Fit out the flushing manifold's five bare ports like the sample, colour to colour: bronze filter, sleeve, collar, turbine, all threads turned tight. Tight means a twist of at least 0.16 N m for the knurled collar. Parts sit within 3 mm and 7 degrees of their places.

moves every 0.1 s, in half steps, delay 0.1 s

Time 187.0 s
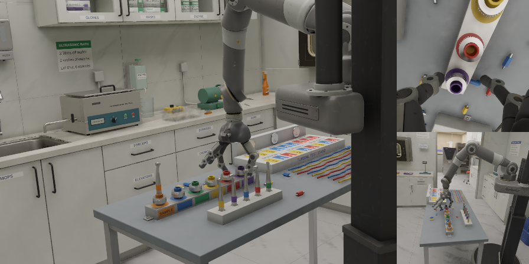C511 R529610646500600500411500545063t500455676i530624657m500542678r470624657e537461589

R517500506500478500500t500512500m500488500
R511498504500478500500t500512500m500488500
R505496504500480500500t500512500m500490500
R499498502500488500500t500504499i500499501m500494499r500499501
R498500499500534500500t500507498i500494505m500487496r500493505
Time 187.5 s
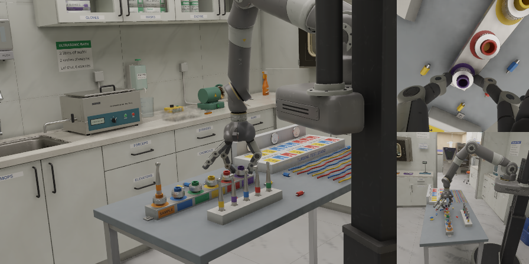C511 R532610647500600500404500528038t500468676i530624657m500530679r470624657e541460591

R500500500500584500500t500512496i500493506m500480493r500493506
R500500500500604500500t500513496i500492506m500480493r500492506e455518473
R502500501500606500500t500515495i500492506m500479493r500492506
R500500500500606500500i500492506r500492506
R500500500500600500500i500492505r500492505
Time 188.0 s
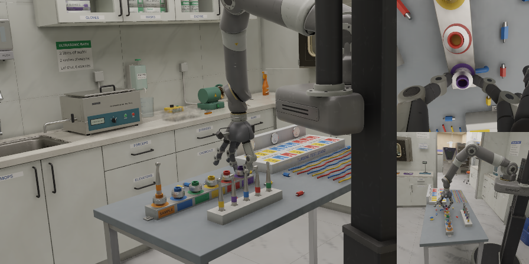C511 R532610647500600500465500594036t500469675i530613666m500528677r470613666e531464585

R500500500500562500500t500515496i500492505r500492505
R494498500500522500500i500492505r500492505
R496498501i500492505r500492505
Ri500492505r500492504
R496500501500506500500t500517495i500492504m500476492r500493504
